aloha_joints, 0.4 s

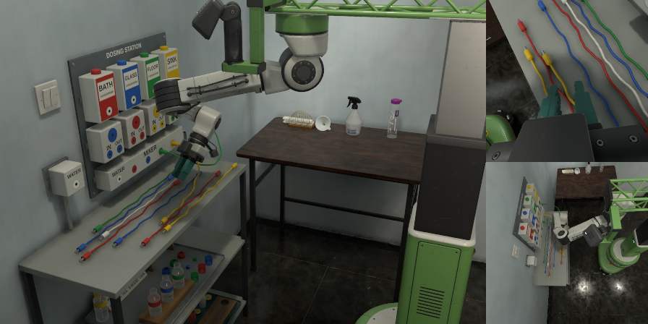R joints -25 80 116 98 -53 -102 -150, 762 -23 120, 25 62 -74, 93 -36 0, 23. Torso joints 532. Base. Camera -59 1290 842, 37 -84 -40, -92 -40 -2
[-0.437, 1.395, 2.031, 1.710, -0.928, -1.782, -2.613, 0.24, 0.532, 0.000, 0.000, 0.000]

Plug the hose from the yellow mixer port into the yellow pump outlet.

[-0.603, 1.372, 2.043, 1.617, -0.980, -1.773, -2.674, 0.24, 0.531, 0.000, 0.000, 0.000]
